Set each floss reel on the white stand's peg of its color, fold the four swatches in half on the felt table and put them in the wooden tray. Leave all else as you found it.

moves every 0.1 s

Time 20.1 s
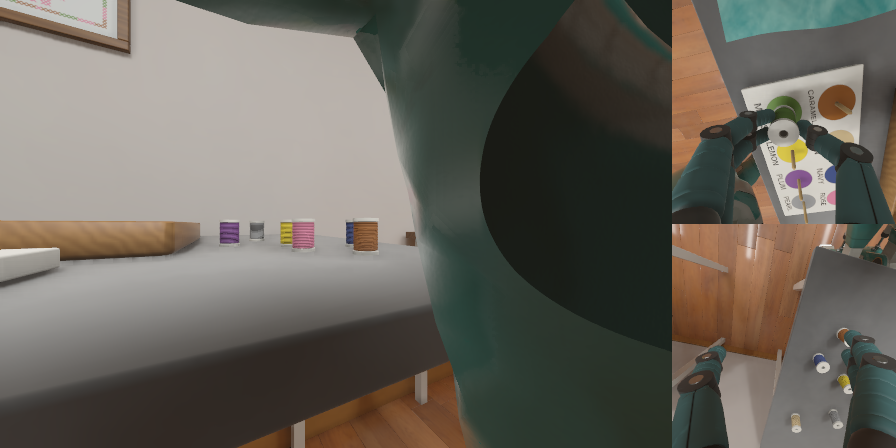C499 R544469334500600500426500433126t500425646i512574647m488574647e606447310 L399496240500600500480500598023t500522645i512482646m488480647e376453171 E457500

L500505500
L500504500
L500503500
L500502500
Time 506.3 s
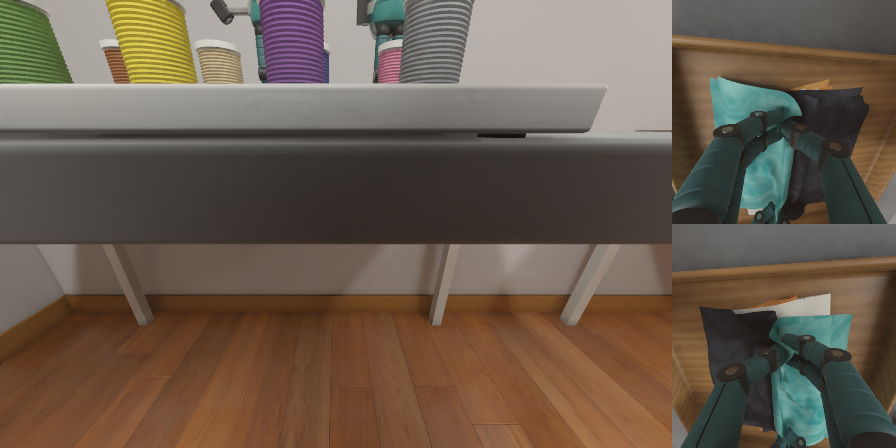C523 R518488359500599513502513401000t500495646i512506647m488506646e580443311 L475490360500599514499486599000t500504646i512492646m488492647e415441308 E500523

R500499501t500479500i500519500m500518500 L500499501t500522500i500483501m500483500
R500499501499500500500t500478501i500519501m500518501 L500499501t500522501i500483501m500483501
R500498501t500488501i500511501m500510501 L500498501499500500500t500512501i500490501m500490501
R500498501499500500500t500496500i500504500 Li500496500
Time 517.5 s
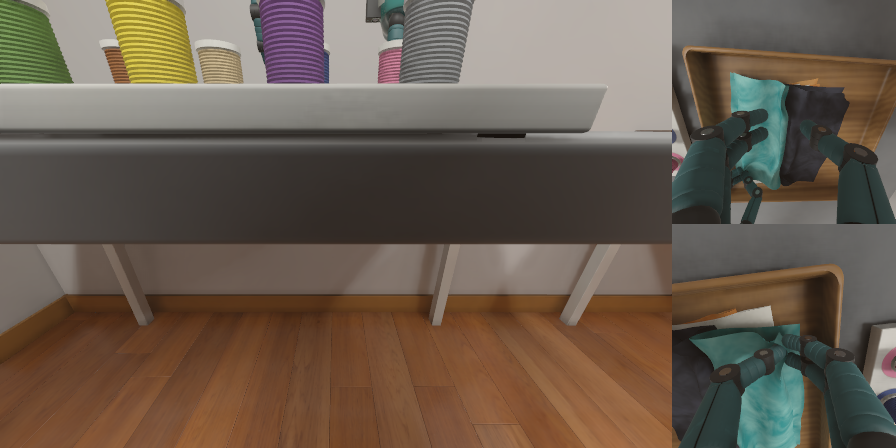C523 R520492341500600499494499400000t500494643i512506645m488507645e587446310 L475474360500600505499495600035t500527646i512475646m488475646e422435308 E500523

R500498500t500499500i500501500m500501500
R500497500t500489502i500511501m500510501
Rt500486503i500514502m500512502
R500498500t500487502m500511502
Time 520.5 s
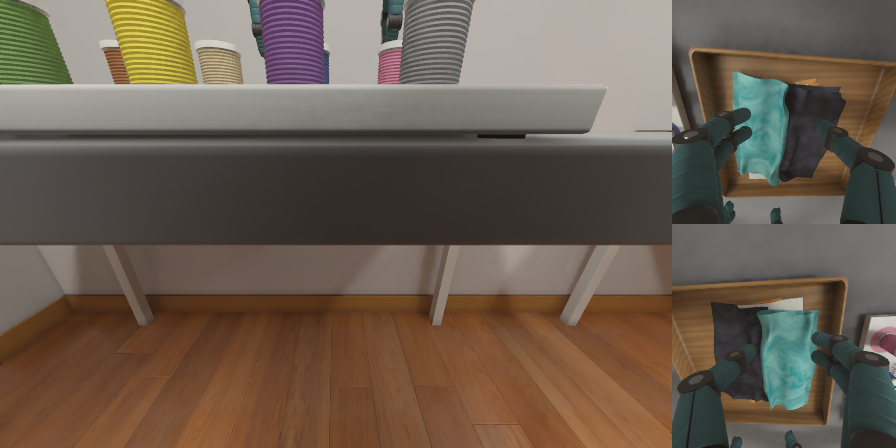C523 R520470350500600506500506400070t500456646i512542647m488543647e580434308 L475471360500600506498494600081t500550646i512452647m488452647e423434308 E500523

R505481499502502500500t500474499i500528499m500527499e503489494 L495481498502498500500t500528499i500477500m500475500
R510479499503503500500t500474499i500527499m500527499 L491480496502498500500t500520500i500482500m500480500
R517481497503503500500t500481499 L485482493503498501500t500511500i500487499m500487499
R523486496502502500500t500490499 L479485490503498501500t500506499
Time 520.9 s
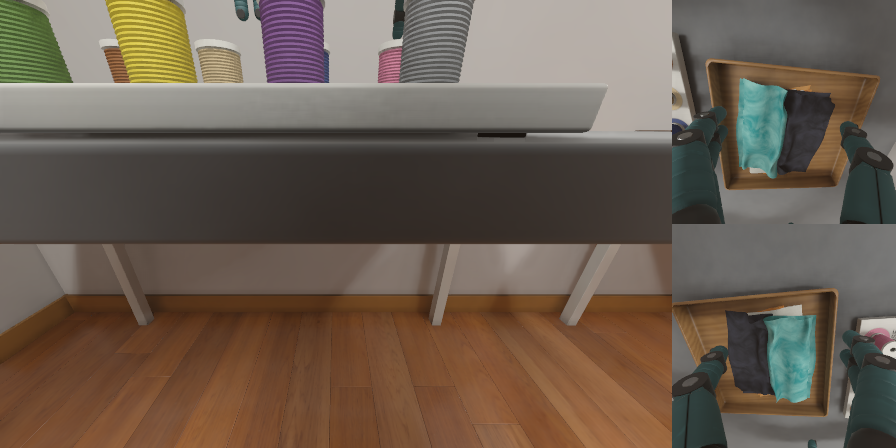C523 R525461349500599510496510401126t500426645i512573647m488573646e583429305 L470463358499599510495490599126t500573646i512428647m488427647e420430305 E500523

R526490495502502500500t500497500 L476489490503497500500t500502500
R527492495503503499500 L475492490503497500500i500499500
R528493495503503499500 L474493489502498501500
R528493495503502500500 L474493488502498501500
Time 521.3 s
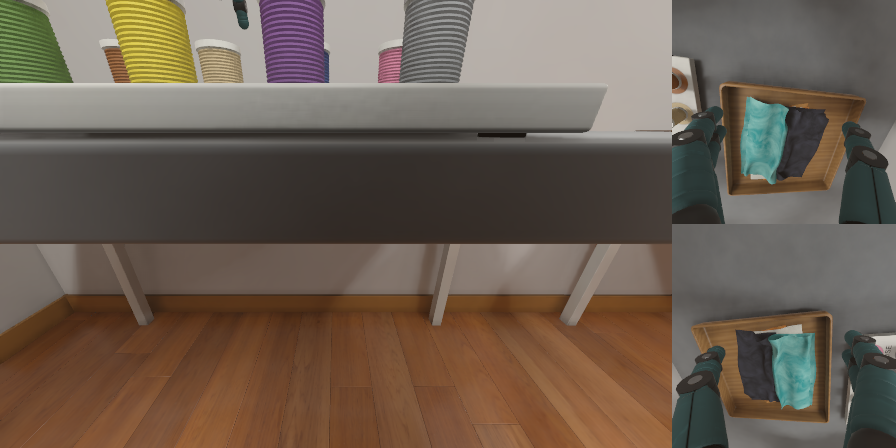C523 R536458347501599514493514401126t500424645i512574646m488574646e592429301 L460459354498599514491486599126t500575646i512426646m488426647e409429300 E500523

R528493495502502500500 L474494489502498500500
R528493495502503499500 L474494489503497500500
R528494496502503499500 L474494489503497500500
R527494495503502500500 L475493489502498500500t500500499
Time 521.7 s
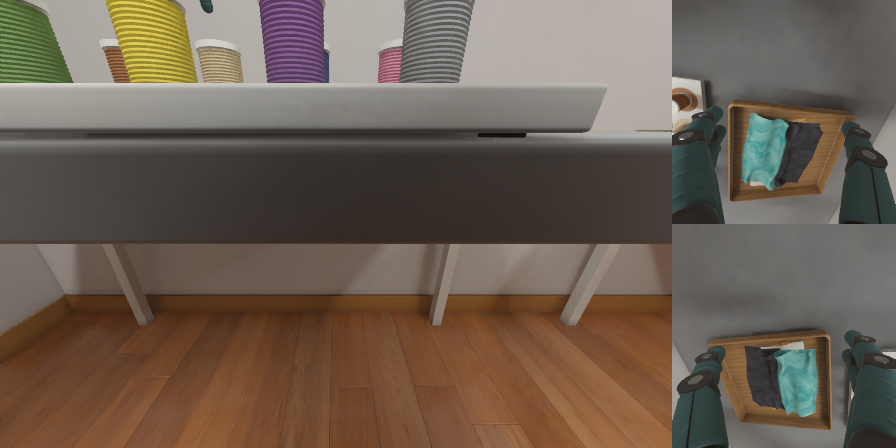C523 R550455345502598518489518402126t500424645i512574646m488574646e602429295 L448456348498598519487481597126t500575646i512426646m488426647e398429294 E500523

R528493495503502500500 L475493489502498501500
R527493495502503499500e517498484 L475494489502497501500
R524494496502503499500 L477495490502497500500
R521495496502502500500 L479495491502498500500
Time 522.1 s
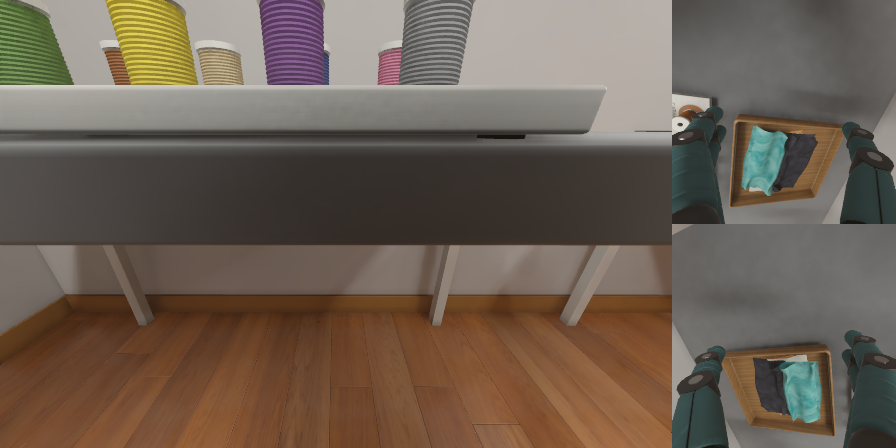C523 R561452343503597522485522404126t500424645i512574646m488574646e610429289 L437454344497597522484478596126t500575645i512426646m488426647e390429287 E500523

R518497497501501500500 L484496493
R514497498501501500500 L488497495501499501500
R510498499 L491498497501499500500
R506498499501501499500 L494499498
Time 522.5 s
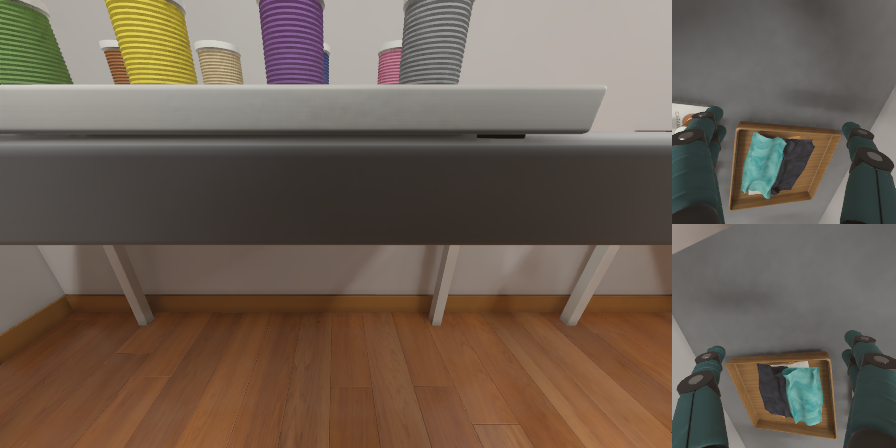C523 R567451342503597523484524404126t500424645i512574646m488574646e613430285 L432452342496597524482476595126t500575645i512426646m488426647e386430283 E500523

L497500499
hold
hold
hold
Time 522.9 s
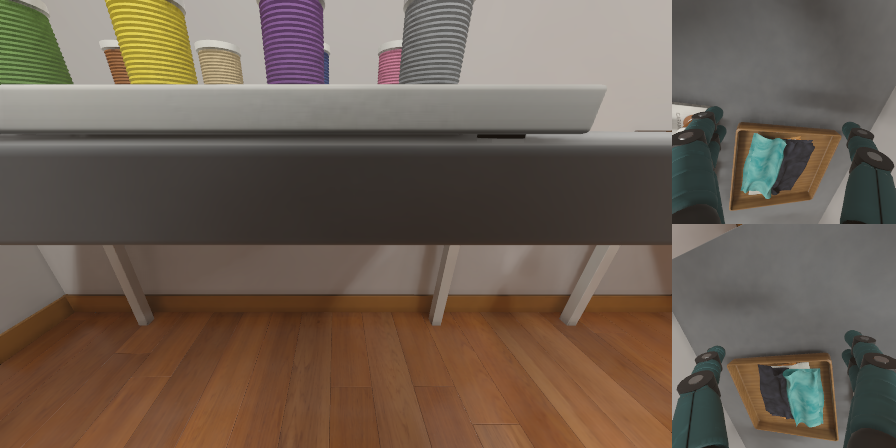C523 R567451342504597524484524404126t500424645i512574646m488574646e614430285 L432452341496597524482476596126t500575645i512426646m488426647e386430283 E500523

R500500500
hold
hold
hold
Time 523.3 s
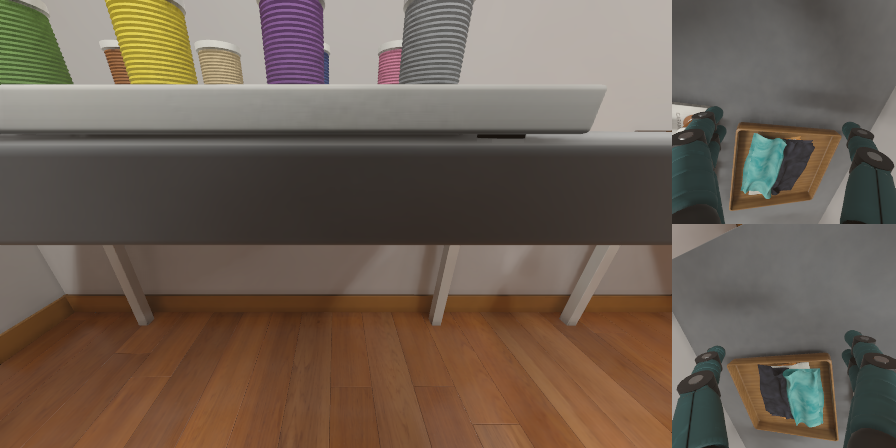C523 R567451342504597524484524404126t500424645i512574646m488574646e614430285 L432452341496597524482476596126t500575645i512426646m488426647e386430283 E500523

done
